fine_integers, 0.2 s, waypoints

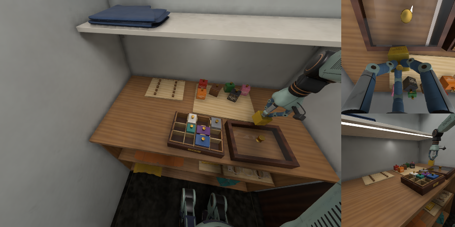R 472 -182 138, 10 0 -99, 49 87 5, 8, tips 0 -10 146, 12 7 146, -10 6 146. Base. Camera 66 222 560, 62 10 -78, 16 -99 0
47200,-18185,13760,7680,29418,413,797,0,-969,14571,1243,683,14565,-1046,604,14560,0,0,0

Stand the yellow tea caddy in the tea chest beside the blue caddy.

43368,-14653,14758,8232,29431,280,0,0,-93,14109,26,-74,13874,113,18,13945,-11,8,0
